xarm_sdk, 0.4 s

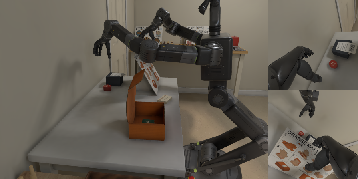R 461 -18 1112, 0 0 -100, 99 17 0, 79, tips 15 0 125, 21 94 126, 4 94 125, -12 94 122, -27 91 108. L 697 163 1063, 3 -4 -100, -91 42 -4, 88, tips 15 5 125, 21 -99 126, 4 -99 125, -13 -99 122, -27 -97 106. Base. Camera 65 1396 1330, 31 -89 -35, -95 -32 -1
right.set_servo_cartesian([460.9, -18.4, 1111.7, -179.9, 0.1, 99.9])
right.set_gripper_position(697)
right.move_thumb(14.7, 0.0, 124.6)
right.move_index(21.2, 93.5, 125.6)
right.move_middle(3.9, 93.9, 125.3)
right.move_ring(-12.4, 94.2, 121.9)
right.move_little(-26.9, 91.5, 108.3)
left.set_servo_cartesian([696.6, 162.6, 1063.2, -177.5, -1.1, -115.1])
left.set_gripper_position(783)
left.move_thumb(15.2, 4.7, 124.6)
left.move_index(20.7, -98.8, 125.5)
left.move_middle(3.9, -98.6, 125.0)
left.move_ring(-12.8, -99.4, 121.9)
left.move_little(-27.1, -97.4, 105.9)
base.move(0.0, 0.0, 0.0)

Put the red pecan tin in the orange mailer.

right.set_servo_cartesian([460.9, -18.7, 1111.7, -179.9, 0.1, 99.9])
right.set_gripper_position(698)
right.move_thumb(14.6, 0.1, 124.6)
right.move_index(21.1, 93.5, 125.6)
right.move_middle(4.0, 94.1, 125.4)
right.move_ring(-12.3, 93.8, 121.8)
right.move_little(-27.8, 94.9, 106.6)
left.set_servo_cartesian([712.8, 126.0, 967.7, -180.0, -1.0, -114.4])
left.set_gripper_position(782)
left.move_thumb(15.2, 4.6, 124.6)
left.move_middle(3.9, -98.8, 125.0)
left.move_ring(-12.7, -98.7, 121.8)
left.move_little(-27.6, -99.5, 104.8)
base.move(0.0, 0.1, 0.0)
